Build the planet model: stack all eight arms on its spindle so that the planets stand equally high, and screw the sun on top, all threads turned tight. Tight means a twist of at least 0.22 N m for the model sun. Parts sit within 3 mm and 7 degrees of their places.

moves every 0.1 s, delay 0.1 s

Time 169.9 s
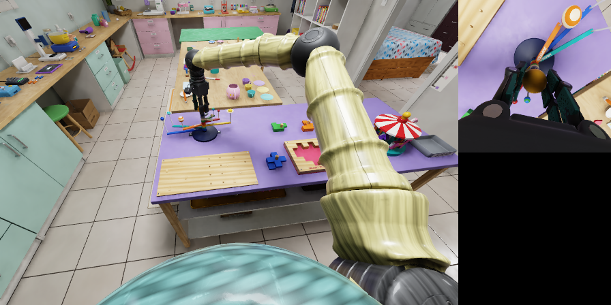C547 R464623449500600500454500589040e554534375

R502500499500553500500
R502500499499551500500e492488496
R501500499499538499500
R501500498499526499500e496497499
R501500498500519499500
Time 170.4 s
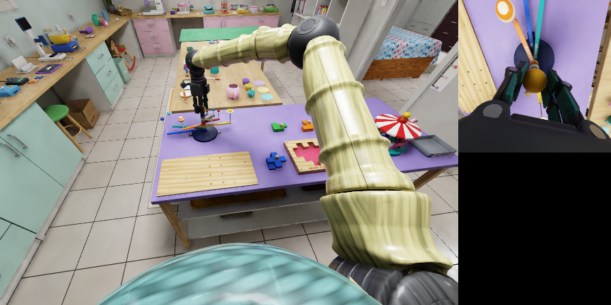C547 R464623449500600500536500593040e551529374

R502500498500517500500
R502500498499517500500
R501500498499520500500
R501500498499532499500e494493497
R501500498499545500500
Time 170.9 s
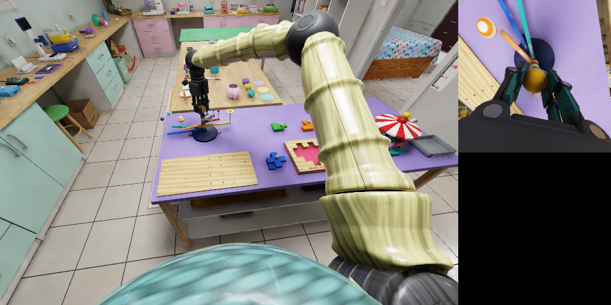C547 R464623449499600500567500574039e549526373

R501500498499552500500e490488495
R501500498500553500500
R501500498499553499500e487487493
R501500498499552499500
R501500498499553500500e485487493
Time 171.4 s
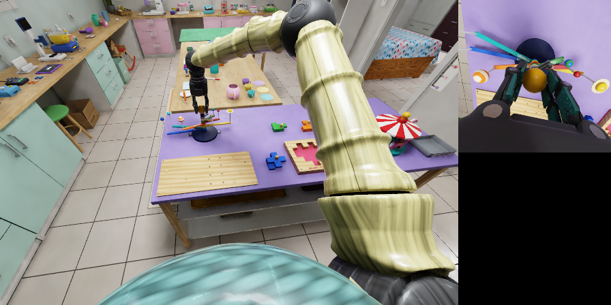C547 R465623449499600500599501488039e542519370

R501500498500553500500
R501500498500553499500e483487492
R501500498500553499500
R500500498499553500500
R500500498499553500500e480490492
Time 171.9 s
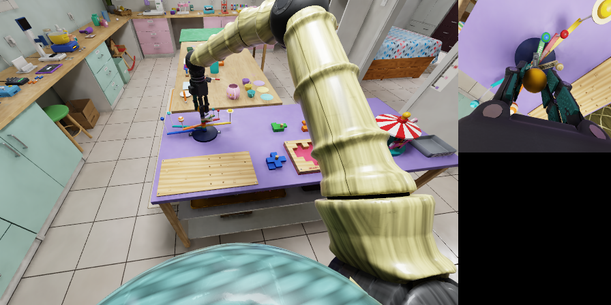C547 R465623449499600500546501411039e533512365

R500500498499553499500
R501500499499553499500e478491490
R501500499499552499500
R501500499500549500500
R500500499500532500500
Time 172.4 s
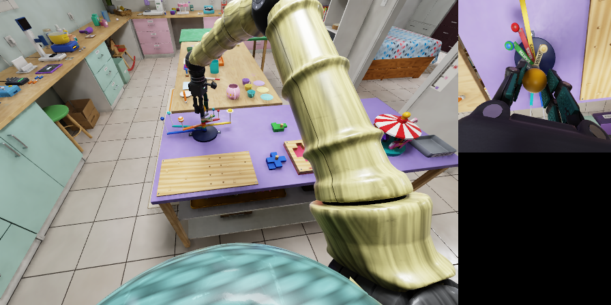C547 R465623449500600500452500412039e522507360

hold
hold
hold
R501500499500491499511
R501500499500480499500
